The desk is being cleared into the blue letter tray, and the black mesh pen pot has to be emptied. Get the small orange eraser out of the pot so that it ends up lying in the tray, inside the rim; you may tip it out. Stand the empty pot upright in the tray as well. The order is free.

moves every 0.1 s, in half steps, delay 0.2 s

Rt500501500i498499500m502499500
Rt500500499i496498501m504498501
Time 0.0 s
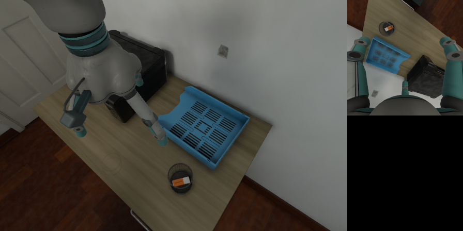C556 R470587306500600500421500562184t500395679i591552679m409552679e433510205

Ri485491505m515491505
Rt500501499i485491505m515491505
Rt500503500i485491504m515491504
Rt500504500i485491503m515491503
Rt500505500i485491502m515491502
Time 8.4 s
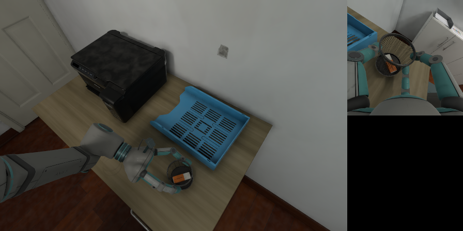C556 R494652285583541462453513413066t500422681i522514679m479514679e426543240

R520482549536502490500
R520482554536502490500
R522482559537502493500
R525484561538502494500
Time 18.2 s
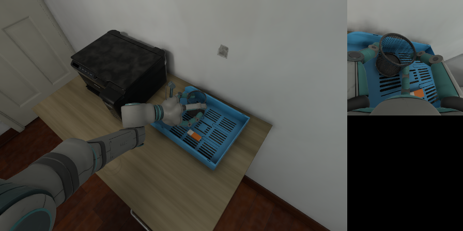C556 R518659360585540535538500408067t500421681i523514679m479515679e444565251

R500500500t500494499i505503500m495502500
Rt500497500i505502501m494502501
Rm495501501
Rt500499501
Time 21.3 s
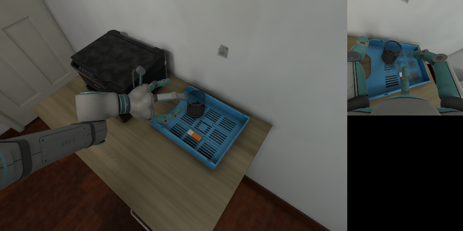C556 R496631350585540535538499407098t500391677i529517679m471517679e431538238

done
